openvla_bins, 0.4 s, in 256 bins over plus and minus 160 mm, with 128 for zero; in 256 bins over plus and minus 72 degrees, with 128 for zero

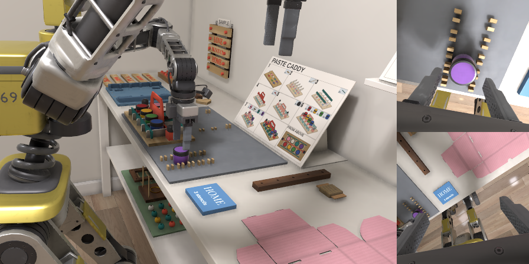R 141 -159 634, -6 93 37, 4 37 -93, 110. L -49 25 1025, -5 93 37, 41 36 -84, 65. Base. Camera 487, 6 -93 -37

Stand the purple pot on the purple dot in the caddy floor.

128 128 128 128 128 128 255 127 138 132 128 128 128 151 128 128 128
